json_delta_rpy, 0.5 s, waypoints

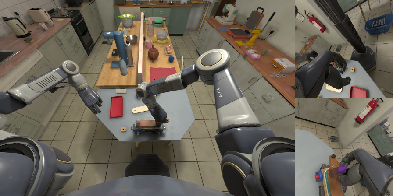R 369 -75 194, 0 0 -100, -66 -75 0, 24, tips 15 26 124, 24 64 125, 6 65 126, -10 43 56, -22 42 51. L 390 305 282, 0 0 -100, 74 68 0, 35, tips 15 -21 124, 24 -72 125, 6 -72 125, -10 -40 66, -22 -39 60. Base. Head 0 54. Camera 107 2 788, 58 0 -82, 0 -100 0

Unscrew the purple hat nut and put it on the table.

{"right": {"rotation": {"roll": 0.3, "pitch": 0.1, "yaw": -60.7}, "grip": 0.36, "thumb": {"thumb_x": 0.0, "thumb_y": -4.1, "thumb_z": 0.0}, "index": {"index_x": 0.1, "index_y": 7.9, "index_z": -0.1}, "middle": {"middle_x": 0.0, "middle_y": 6.3, "middle_z": -0.1}, "ring": {"ring_x": 0.1, "ring_y": -1.9, "ring_z": 6.2}, "little": {"little_x": 1.1, "little_y": -2.2, "little_z": 5.2}}, "left": {"position": {"x": -0.6, "y": -0.4, "z": -0.3}, "rotation": {"roll": 0.1, "pitch": 0.0, "yaw": 0.0}, "thumb": {"thumb_x": -0.1, "thumb_y": -0.4, "thumb_z": -0.5}, "index": {"index_x": 0.2, "index_y": -0.5, "index_z": 0.4}, "middle": {"middle_x": 0.0, "middle_y": -0.2, "middle_z": 0.1}, "ring": {"ring_x": -0.1, "ring_y": -0.2, "ring_z": 0.0}, "little": {"little_x": 0.3, "little_y": 0.1, "little_z": -0.7}}, "base": {"forward": -0.2, "left": -0.2, "turn_left": 0.0}, "head": {"pan": -0.1, "tilt": -0.1}}
